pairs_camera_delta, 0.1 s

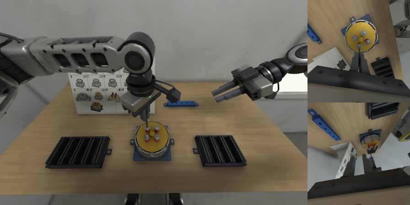R 230 -24 371, -77 44 47, 0 73 -68, 22. L -30 47 351, 0 68 73, -63 57 -53, 4. Base. Head 0 47. Camera 1306, 0 -68 -73

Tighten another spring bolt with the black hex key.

R: position x=+0 y=+0 z=+0 | L: position x=+2 y=+0 z=+1 rotation rx=-0.5 ry=+8.9 rz=+9.5 grip=-4 | base forward=+0 left=+0 turn_left=+0.0
